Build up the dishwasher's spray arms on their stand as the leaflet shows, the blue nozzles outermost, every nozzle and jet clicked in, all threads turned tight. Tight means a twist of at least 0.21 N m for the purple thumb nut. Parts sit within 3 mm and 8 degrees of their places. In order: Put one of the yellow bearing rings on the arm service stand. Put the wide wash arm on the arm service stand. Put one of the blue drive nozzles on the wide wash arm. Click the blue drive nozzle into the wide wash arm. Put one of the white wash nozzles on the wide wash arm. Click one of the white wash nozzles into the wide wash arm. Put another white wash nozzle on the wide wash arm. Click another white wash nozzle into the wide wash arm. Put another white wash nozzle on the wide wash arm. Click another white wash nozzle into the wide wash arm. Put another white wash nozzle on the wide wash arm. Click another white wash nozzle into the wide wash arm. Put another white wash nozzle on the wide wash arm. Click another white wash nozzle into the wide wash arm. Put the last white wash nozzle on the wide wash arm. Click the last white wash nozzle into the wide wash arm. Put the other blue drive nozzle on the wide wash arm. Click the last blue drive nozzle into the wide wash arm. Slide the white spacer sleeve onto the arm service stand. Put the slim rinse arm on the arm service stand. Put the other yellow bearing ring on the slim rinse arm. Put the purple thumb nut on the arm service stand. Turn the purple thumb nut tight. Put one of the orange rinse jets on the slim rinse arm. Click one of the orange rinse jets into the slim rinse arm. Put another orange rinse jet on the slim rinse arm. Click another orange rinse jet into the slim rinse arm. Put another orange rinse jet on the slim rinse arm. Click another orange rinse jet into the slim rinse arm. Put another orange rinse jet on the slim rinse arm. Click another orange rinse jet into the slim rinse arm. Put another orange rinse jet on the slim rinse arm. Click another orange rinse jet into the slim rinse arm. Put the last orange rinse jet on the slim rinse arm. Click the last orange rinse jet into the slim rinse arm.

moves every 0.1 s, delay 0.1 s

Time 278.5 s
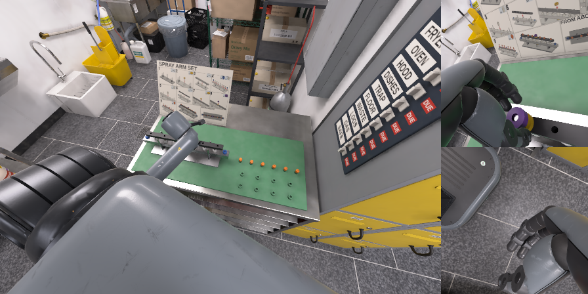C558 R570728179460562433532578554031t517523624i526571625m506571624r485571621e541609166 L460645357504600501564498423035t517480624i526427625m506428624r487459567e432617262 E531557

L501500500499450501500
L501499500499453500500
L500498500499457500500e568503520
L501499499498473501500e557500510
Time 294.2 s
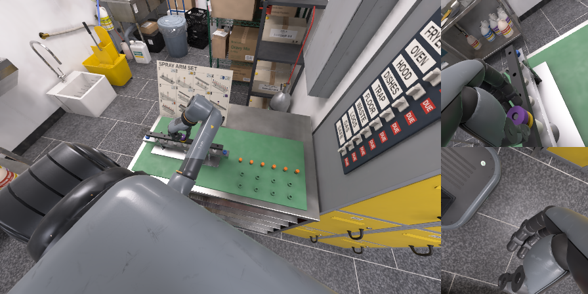C558 R570728179460562433532578554031t517523624i526571625m506571624r485571621e541609165 L460646357503600501600497494024t517474624i525434624m506433625r487460567e462621271 E531557

L500500500501529501500t500496499i500501500m500502500
L500500500501544501500t500488497i500504499m500506499r500500498e449499475
L500500499501550500500t501480494i499507497m500510497r500500497e428492477
L500501499501552500500t501479493i499508497m500510496
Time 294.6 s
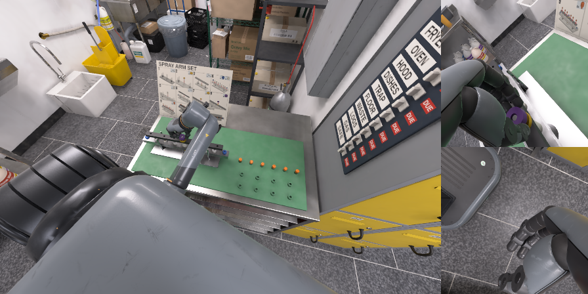C558 R570729179460562433531578554031t517523624i526571625m506571624r485571621e540609165 L459646358502600501585499448022t517473623i525435624m506433624r487460566e441620263 E531557

L500501499500552500500i499508497m500510496r500500497e439480478
L500500500500552500500t501480494i499508498r500500497
L500500500501552500500r500500497
L500500500501552499500r500500497e444462497
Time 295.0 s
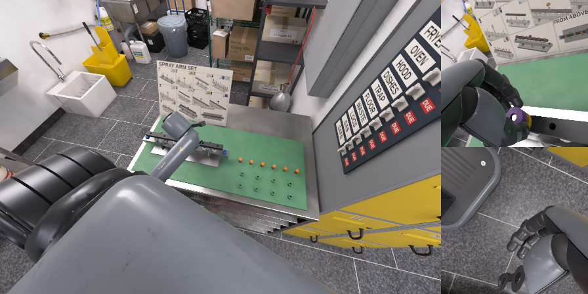C558 R570729179460562433532578554031t517523624i526571625m506571624r485571621e541609166 L460646357502600500525499403020t517472623i525436624m506434624r487460562e417610256 E531557

L500501500501552499500
L500501501501552499500r500499497
L500501501501550499500
L501501502501548499500
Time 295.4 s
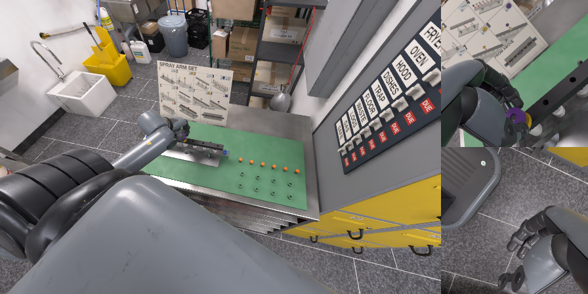C557 R570729179460562433532578554031t517523624i526571625m506571624r485571621e541609166 L460646357502600500450501414020t517472623i525437624m506434624r487459558e395589264 E531557

L501501502501546500500i500507498r500499499e477447545
L501501502500545500500
L501501503500546500500
L501500503501549499500
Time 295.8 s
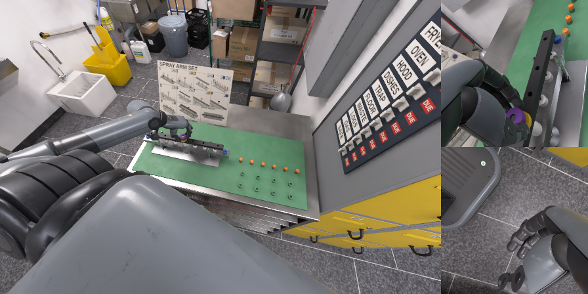C557 R570728179460562433532578554031t517523624i526571625m506571624r485571621e541609166 L460646357501600500406501465020t517472623i525437624m506435624r487458557e390571282 E531557

L501500503501551499500
L502500503500552500500
L502500503500552500500
L502500503500553500500
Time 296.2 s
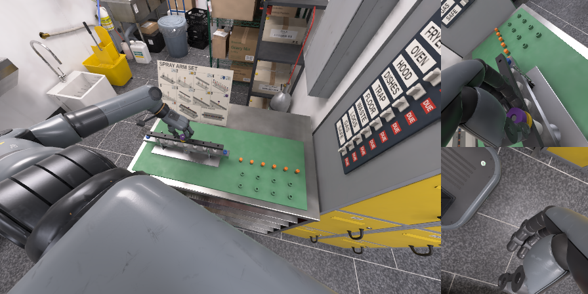C558 R571728179460562433532578554031t517523624i526571625m506571624r485571621e541609166 L460646356502600501408501539020t518473623i525437624m506435624r487458557e398574297 E531557

L503499502500552500500
L503499502500552500500
L503499502500541500500
L503499501500520500500
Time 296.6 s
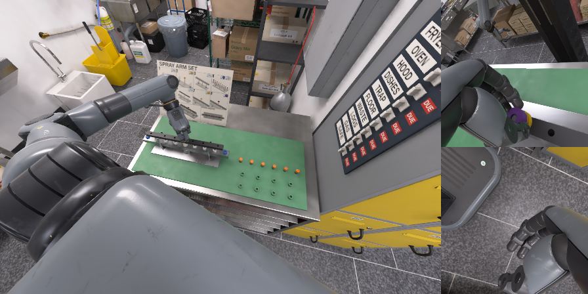C558 R570728179460562433532578554031t517523624i526571625m506571624r485571621e541609165 L459646356503600500460501592020t519472623i525437624m506435624r487458557e408577309 E531557

L504499500
Lt499479494r500499499
hold
L501500500
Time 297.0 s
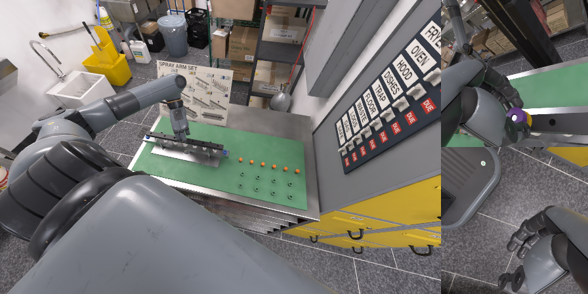C558 R571728179460562433532578554031t517523624i526571625m506571624r485571621e541609165 L459646356503600500469500595020t519472623i525437624m506435624r486457557e409577310 E531557

hold
hold
hold
L503500500500497500500t500488497i500504499m500506498
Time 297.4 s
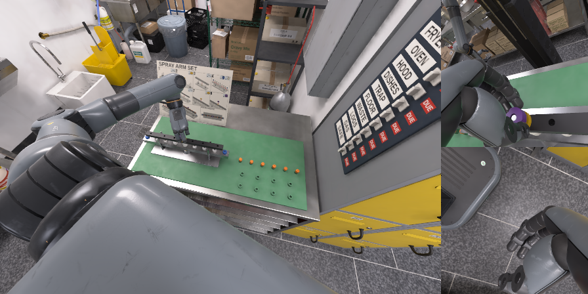C558 R570728179460562433532578554031t517523624i526571625m506571624r485571621e541609165 L459646356503600501469500595020t518472623i525437624m506434624r486457556e408577309 E531557

L505500501500493500500t500498500i500501500m500501500
L505500501500487500500t500501500i500499500m500499500
L504500501500480499500t500501500i500498500m500499500
L503501501500468499500t500501500i500498500m500498500
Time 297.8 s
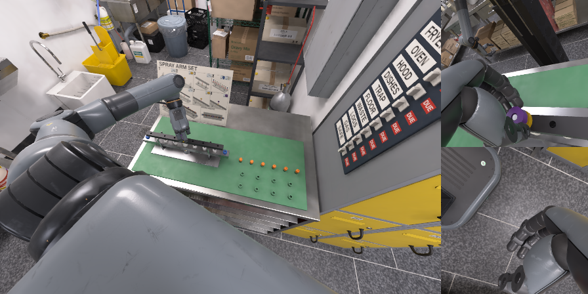C558 R570728179460562433532578554031t517523624i526571625m506571624r485571621e541609166 L460646357502600501456500590023t518474624i525435624m506434624r486457556e406577307 E531557

L502501500499456500500t500501500i500498500m500497500
L501500499499450499500t499505499i501495500m500495500r500501503
L500500499499449499500t499505499i501494500r500502506
L500500499499450499500r500503507
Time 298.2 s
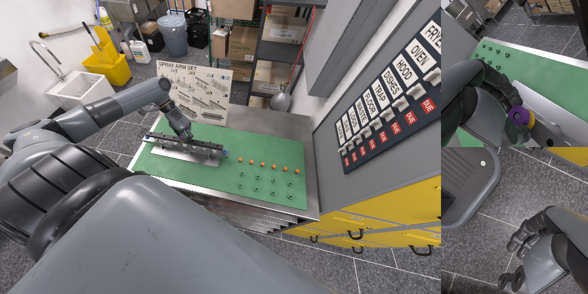C558 R570728179460562433532578553031t517523624i526571625m506571624r485571621e541609165 L460646356502600501410502544031t517478624i526431624m506430624r487458558e396575294 E531557

L501499500500450499500t500501500i500498500r500501506e479486464
L501500500500452500500t500499500m500499500r500500504
L501500500500455500500r500500503
L501500500500457499500e492502470
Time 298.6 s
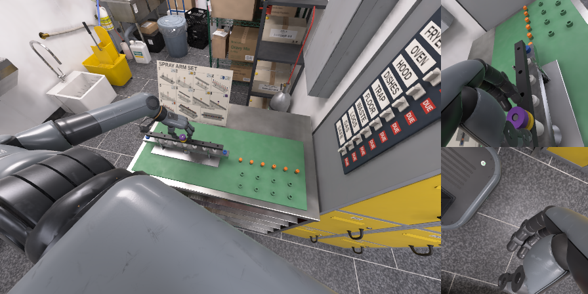C558 R570728179460562433532578554031t517523624i526571625m506571624r485571621e541609166 L460647357501600500404501473036t517480623i526427624m506428624r487459565e389569281 E531557

L502499500500457499500
L502499500501456499500e513549457
L501500501501453500500
L501500501500450500500
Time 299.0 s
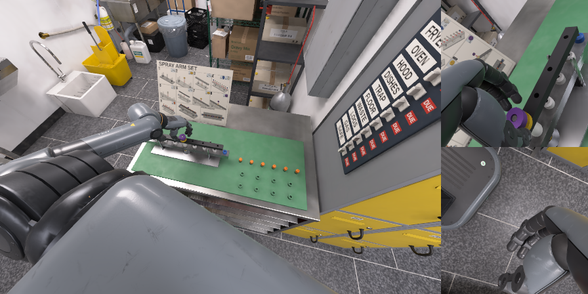C558 R570728179460562433532578554031t517523624i526571625m506571624r485571621e541609165 L460646357503600500440502420035t517479623i526427624m506427624r487460566e394586264 E531557

L501499501500449501500
L501499502500449501500
L501500502500449501500
L500500501499449501500
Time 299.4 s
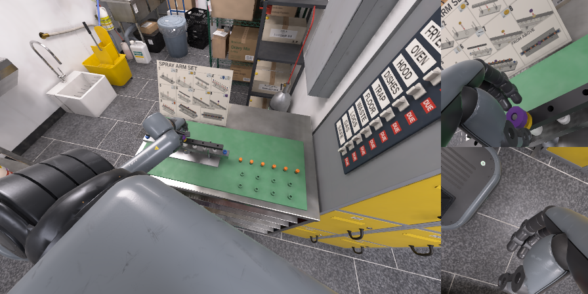C558 R570728179460562433532578554031t517523624i526571625m506571624r485571621e541609165 L460646357504600501512500401035t517479623i526427624m506427624r487460566e415608257 E531557

L500500501499449501500e554529517
L501500500499448501500
L501499500499448500500
L501499500498450500500e553513530
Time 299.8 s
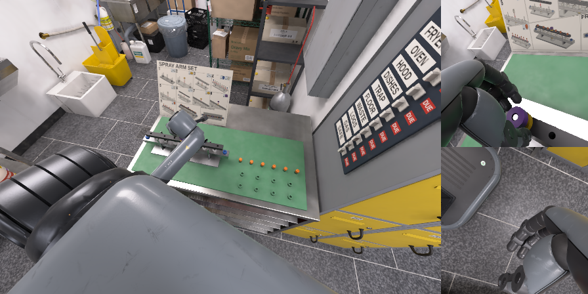C558 R570729179460562433532578554031t517523624i526571625m506571624r485571621e541609166 L460646357504600502577498436035t517479623i526427624m506427624r487460566e438619264 E531557

L501499501498454501500
L500499501499459501500e564503521
L501500500499473500500e557500509
L503501498498489501500
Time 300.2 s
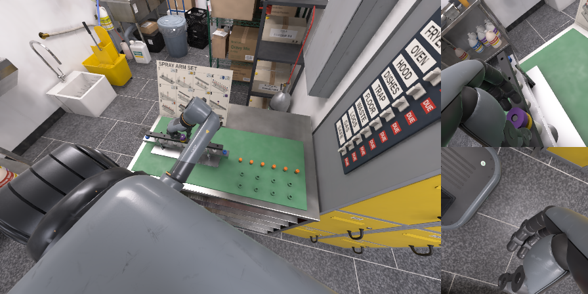C558 R570728179460562433532578554031t517523624i526571625m506571624r485571621e541609165 L459646357504600502600496495035t517479623i526428624m506427624r487460566e461621272 E531557

L501499498
hold
hold
hold
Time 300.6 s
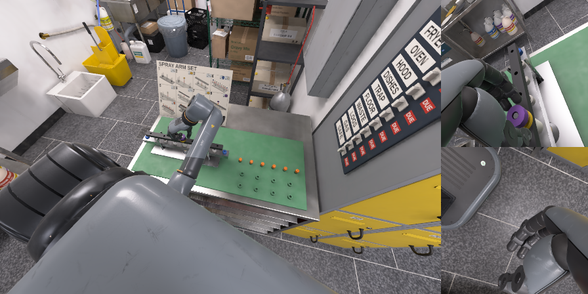C558 R570728179460562433532578554031t517523624i526571625m506571624r485571621e541609166 L460646357502600501600498500035t517479623i526427624m506427624r487460566e463621273 E531557

L501500501500502500500t500496500i500503500m500504500
L501500500500503500500i500504500
L500500499500503500500t500496500m500504500
L499500500500503500500t500497500i500504500m500504500
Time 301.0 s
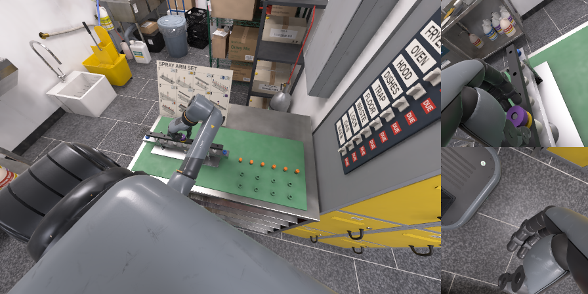C558 R570728179460562433532578554031t517523624i526571625m506571624r485571621e541609165 L460646357502600501600498497029t517476623i526431624m506431624r487460566e462621272 E531557

L499500500500507500500t500497500i500504500m500505500
L500500500500514500500t500497500i500504500m500505500
L500500501501530500500t500502500i500504500m500499500
L500500501501545500500i500504500e453499472
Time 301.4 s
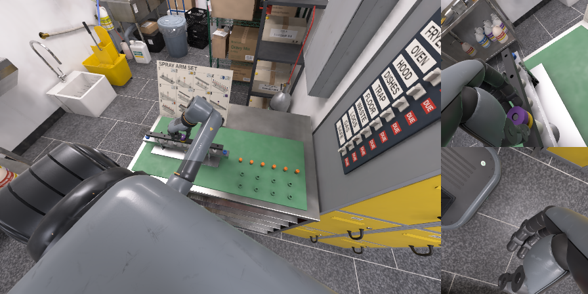C558 R570728179460562433532578554031t517523624i526571625m506571624r485571621e541609165 L459646357502600501598498481023t517474623i525435624m506434625r487460566e456621267 E531557

L501500499501553500500i500504500e441494471
L501500498501555500500t500494499i500501499m500504499
L501500499501554500500t501482496i499507498m500509497r500500498
L502500500501554500500t502473492i499512496m500513495r500500497e441475483
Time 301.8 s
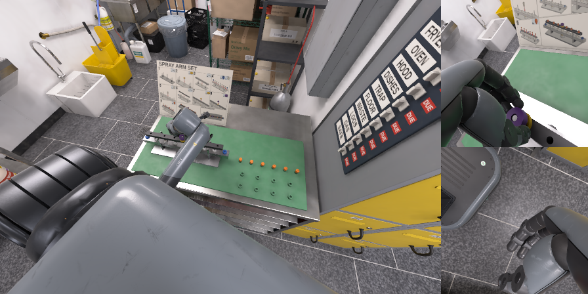C558 R570728179460562433532578554031t517523624i526571625m506571624r485571621e541609165 L460646358502600501556499417022t517474623i525437624m506434624r487460566e432617256 E531557

L501500500501554500500t502472490i499514495m500513495
L501500500501555499500t502472490m500514495r500500497
L500500500501555499500i499513495r500500497
L500500501501554499500
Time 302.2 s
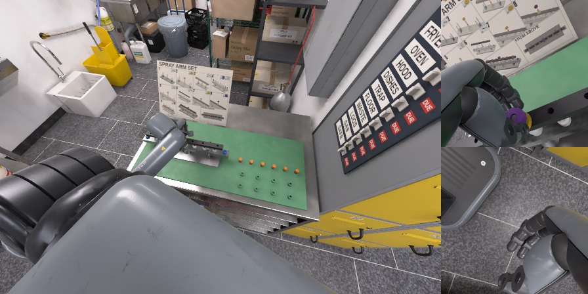C558 R570728179460562433532578554031t517523624i526571625m506571624r485571621e541609166 L460646357502600500478501402019t517472623i525439624m506436624r487460563e406601257 E531557

L501500501501552500500m500514494r500500497
L501501501500550500500e466446543
L500501501500550500500e482458545
L501501502500550499500i499512496r500499498
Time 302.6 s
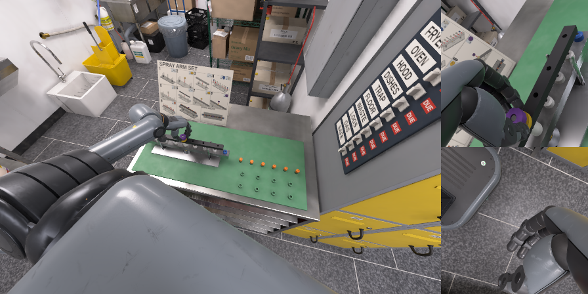C558 R570728179460562433532578554031t517523624i526571625m506571624r485571621e541609166 L460646357501600501416501446018t517472623i525439624m506436624r487460559e391579274 E531557

L501500502500552499500
L501500502500554499500
L501500502500555499500t502471489r500499499
L501500502501555500500
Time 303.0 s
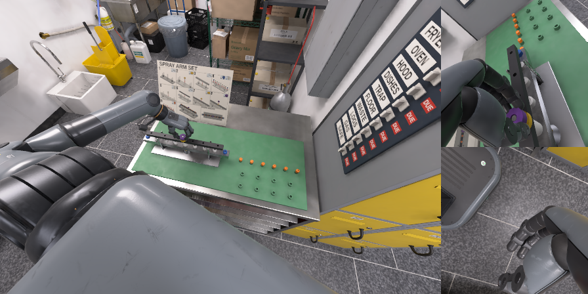C558 R570728179460562433532578554031t517523624i526571625m506571624r485571621e541609166 L460646356502600501402502521018t518473623i525439624m506437624r487459558e396577292 E531557

L502499502501555500500
L502499502500554500500e526500538
L502499502500546500500
L501499501500535501500t497472489m500511495r500499499
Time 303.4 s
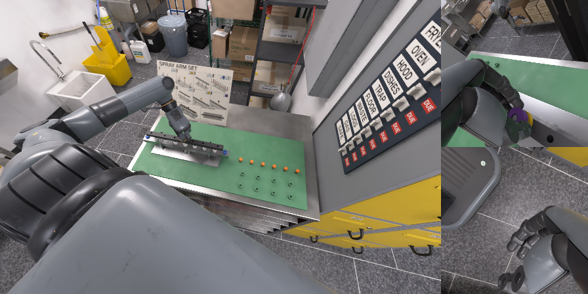C558 R570728179460562433532578554031t517523624i526571625m506571624r485571621e541609165 L460646356503600501446501584018t522472623i525438624m506438624r487458557e406577307 E531557

L502499501500521501500
L502499500500509500500
Lt494473490i499515495
L500500500500500500500
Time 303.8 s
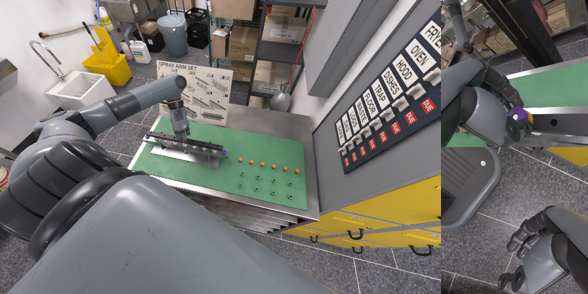C558 R570728179460562433532578554031t517523624i526571625m506571624r485571621e541609165 L459646356503600501469500595018t523471623i525437624m506438624r486457556e408578309 E531557

hold
Lt492473490
hold
hold
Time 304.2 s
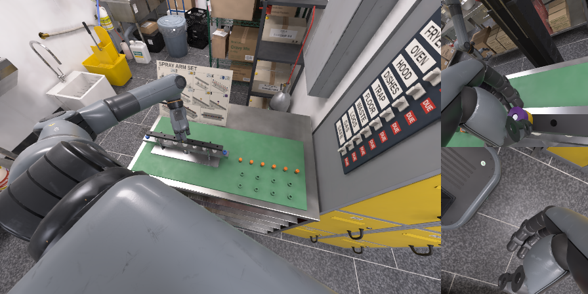C558 R570728179460562433532578554031t517523624i526571625m506571624r485571621e541609165 L459646356502600501468500595018t522472623i525437624m506437624r486457556e408578309 E531557

Lt496481494i499510497m500508497
Lt499494499i500503499m500503499
Lt501501500i500499500m500500499
Lt500501500i500499500m500499500
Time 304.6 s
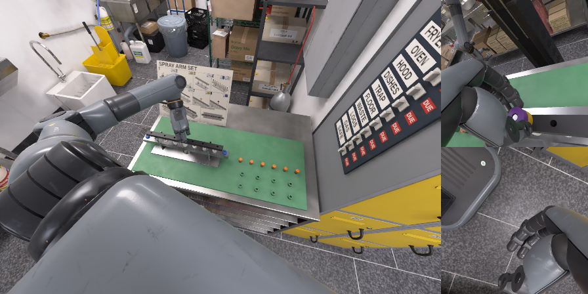C558 R570728179460562433532578554031t517523624i526571625m506571624r485571621e541609165 L459646356502600501468500595020t523473623i525436625m506437624r486457556e408578309 E531557

Lt499501500i500498500m500498500
L500500500500500500500t499502500i500498500m500498500
Lt498506500i501493500m500493500r500501502
Lt496507500m500493500r500502506
Lt495504500r500503507
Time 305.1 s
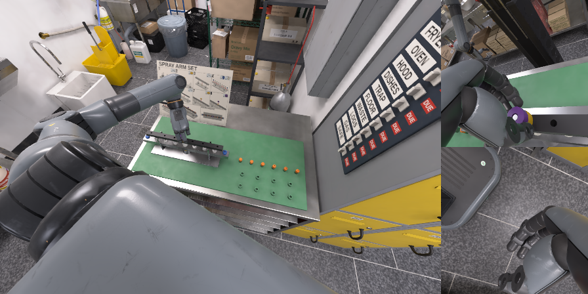C558 R570728179460562433532578554031t517523624i526571625m506571624r485571621e541609165 L459646356502600501468500595030t522477623i526431625m506431624r487458557e408578309 E531557

Lt496501500i500498500r500502506
Lt498499500m500499501r500500505
hold
hold
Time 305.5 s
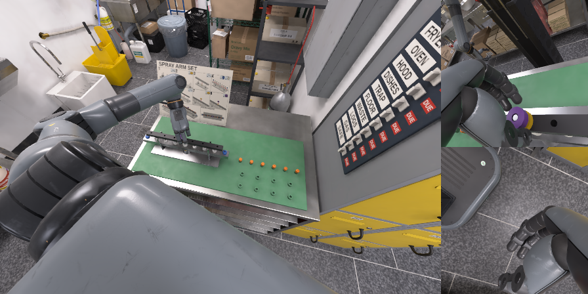C558 R570728179460562433532578554031t517523624i526571625m506571624r485571621e541609165 L459646356502600501468500595036t517480623i526428625m506427625r487460565e408578309 E531557

L500499500r500500501
L500497500
L501490500
L502483500500499500500
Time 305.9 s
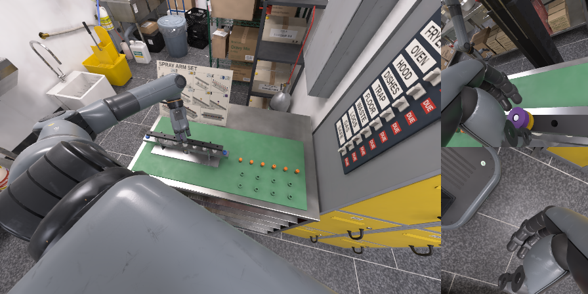C558 R570728179460562433532578554031t517523624i526571625m506571624r485571621e541609165 L460644356502600501468500595035t517479623i526428625m506427625r487460567e408577309 E531557

L507476499500497500500
L515475498500494500500
L526486497500489500500
L536500497500485500500
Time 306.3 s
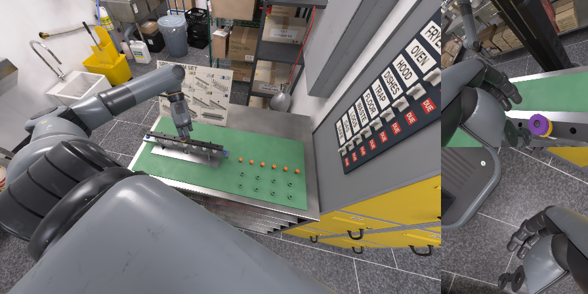C558 R570728179460562433532578554031t517523624i526571625m506571624r485571621e541609166 L466636356502600501459500591035t517479623i526428625m506427625r487460567e407575310 E531557

L542508496499483500500
L544510496500482500500
L544511496500481500500
L544511495500481499500
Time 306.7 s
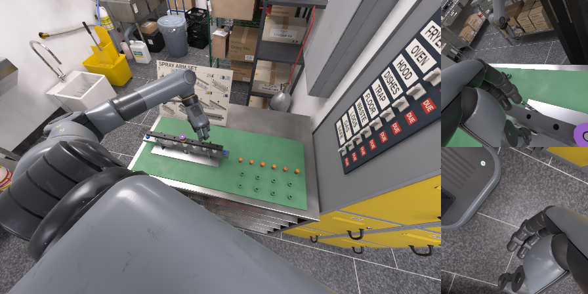C558 R570728179460562433532578554031t517523624i526571625m506571624r485571621e541609165 L484640354501600500436500577035t517479623i526428625m506427625r487460567e412582310 E531557

L545510495500482499500
L545510495501482499500
L545511495501481499500
L544511495501481500500
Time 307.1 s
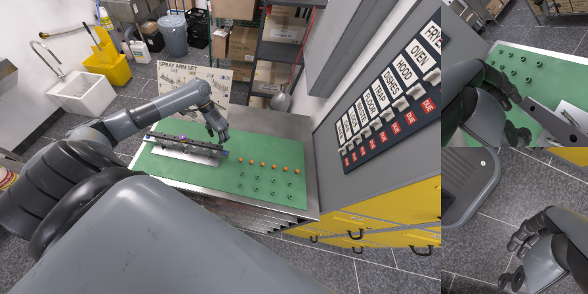C558 R570728179460562433532578554031t517523624i526571625m506571624r485571621e541609165 L504644352501600500418501557035t517479623i526428625m506427625r487460567e419589311 E531557

L544511494501481500500
L545511494501482499500
L544511493500482499500
L544511492501481499500
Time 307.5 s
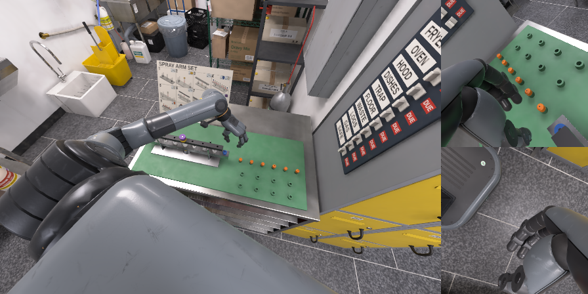C558 R570728179460562433532578554031t517523624i526571625m506571624r485571621e541609165 L523649349500600500405500532035t517479623i526428625m506427625r487460567e427596310 E531557

L543510491501481499500
L543510490501481500500
L543511489501481500500
L543511488501482499500
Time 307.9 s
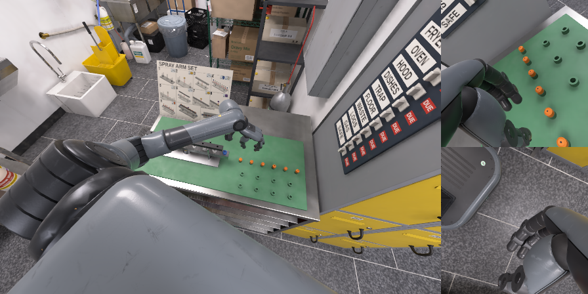C558 R570728179460562433532578554031t517523624i526571625m506571624r485571621e541609165 L542653345500600500400500504035t517479623i526428625m506427625r487460567e438604308 E531557

L543511487501482499500
L542511486501481500500
L543511485501481500500
L542511486501482500500
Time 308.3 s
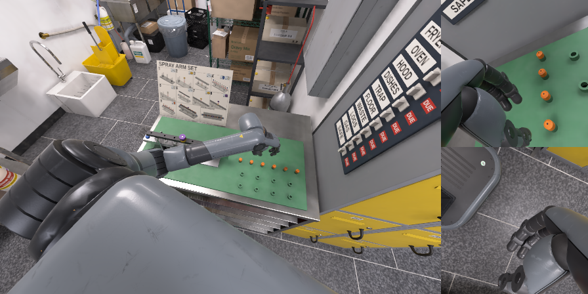C558 R570728179460562433532578554031t517523624i526571625m506571624r485571621e541609165 L560657339500600500403500477035t517479623i526428625m506427625r487460567e453611301 E531557

L542511486501482500500
L542511486501481500500e540504486
L543512485501481500500e538496498
L542511486501482500500e538489506
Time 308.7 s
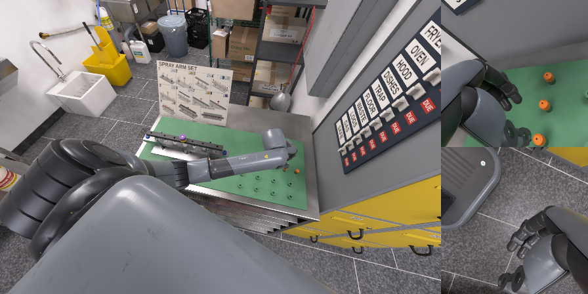C558 R570728179460562433532578554031t517523624i526571625m506571624r485571621e541609166 L578662333500600499413499451035t517479623i526428625m506427625r487460567e471613296 E531557

L540511488501482500500e539486506
L536510490501484500500e539486502
L526507492501488500500e531490496
L517504494501492499500e520494493
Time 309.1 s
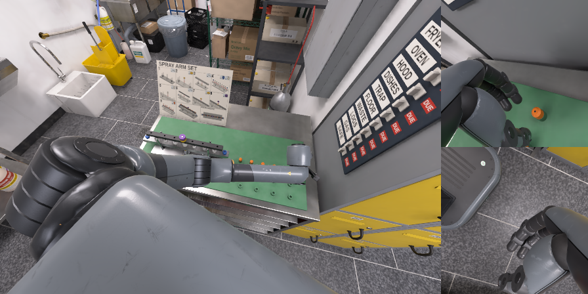C558 R570728179460562433532578554031t517523624i526571625m506571624r485571621e540609165 L593666328499600499427499432035t517479623i526428625m506427625r487460567e486607297 E531557

hold
L501500499
L499500501500500500500
hold
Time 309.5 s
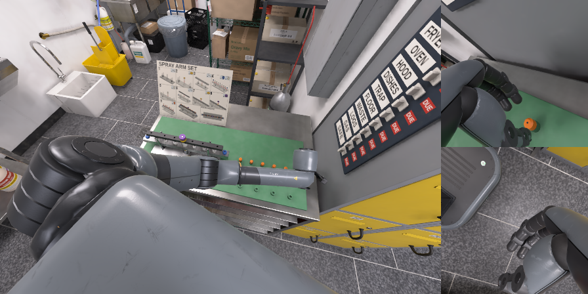C558 R570728179460562433532578554031t517523624i526571625m506571624r485571621e541609165 L596666327500600500429500430035t517479623i526428625m506427625r487460567e489607296 E531557

L500502500t500497500i500503500m500504500
L500508498t500491500i499509500m500510500
L499514497t500489500i499512500m500513500
L498517498t500489500i499511500m500508500
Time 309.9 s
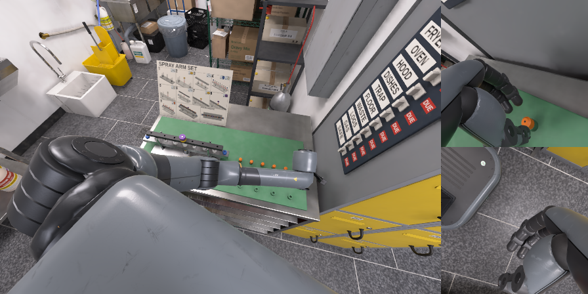C558 R570728179460562433532578554031t517523624i526571625m506571624r485571621e541609165 L595670326500600500429500430020t517472624i525435625m506436625r487460567e489607295 E531557

L499515499t500494500i499506500m500506499e503498501
L500509500i500503500e502497503
Lt500496498i500504498m500504498e501499502
Lt501485495i499508497m500507497r500500497
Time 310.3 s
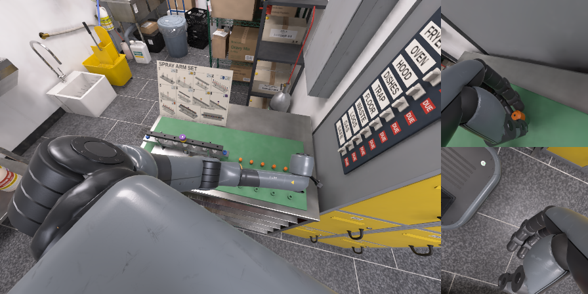C558 R570729179460562433532578554031t517523624i526571625m506571624r485571621e541609166 L595674326500600500429500430010t517468624i525441625m506442624r487460567e490606295 E531557

Lt503477490i499512495m500510495
Lt503477491r500500497
Lt502482493i499510496m500507496r500500497
Lt502480493i499512496m500508496r500500497
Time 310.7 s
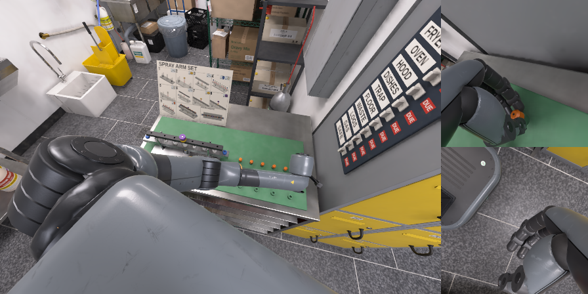C558 R570728179460562433532578554031t517523624i526571625m506571624r485571621e541609166 L595674326500600500429500430006t517465622i525442624m506444623r487460563e490606295 E531557

Lt502487496i499508497m500505498r500500497
Lt502486495i499509497r500500497
L500499501t502484494m500506497
L500493501t501488496i499507497m500504498r500499497e498498507
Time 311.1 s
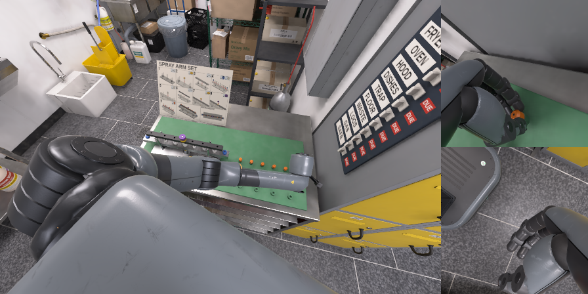C558 R570728179460562433532578554031t517523624i526571625m506571624r485571621e541609166 L595674326500600500429500430007t517466623i525441624m506443624r487459559e490606295 E531557

L498487501
L489486502500498500500t502486495i499509497m500505497
L479489503500496500500t501488496i499508498m500505498r500499499
L467488507500495500500t502487496i499509497
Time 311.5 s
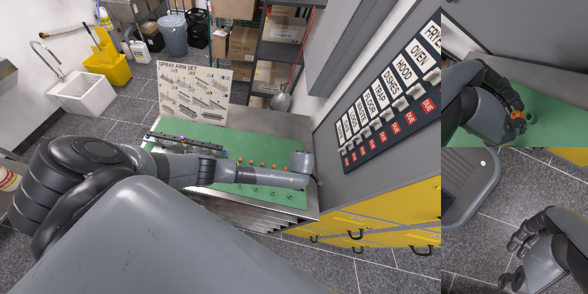C558 R570728179460562433532578554031t517523624i526571625m506571624r485571621e541609165 L591668327500600500431500428007t517465622i525441625m506443623r487458557e484608298 E531557

L458486508500493500500t502484494i499510496m500507497
L453485509500492501500t502482493i499511495m500508496r500499500
L451484510500492501500i499511496
L451485510499492500500t502481493i499512496m500509496
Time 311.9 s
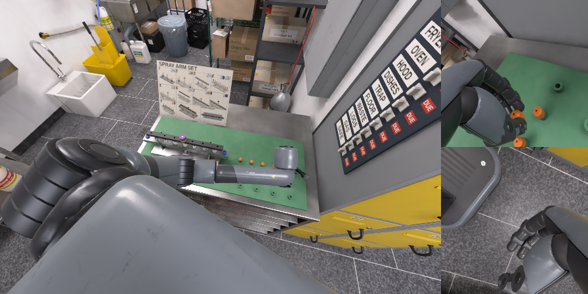C558 R570728179460562433532578554031t517523624i526571625m506571624r485571621e541609165 L571662331500600500439501421006t517465622i525441624m506443623r486457556e466612298 E531557

L451485510500492500500t502480493i499513496
L451484510500492501500
L451484510500492501500t502481493
L451484510500491501500t502483494i499511496m500508497
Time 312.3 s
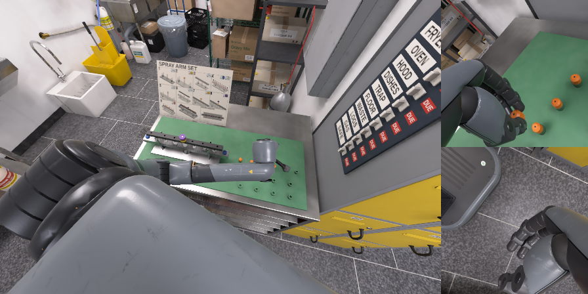C558 R570728179460562433532578554031t517523624i526571625m506571624r485571621e541609165 L550655336501600500449501414006t517465623i525442625m506444624r486457557e448614296 E531557

L451485510499491501500t502485495i499510496m500507497
L451485510499492501500t502486495m500506497
L451484511500492501500t501487496i499509497m500505497e463491493
L451484511500491500500t501488496i499508497e464489492
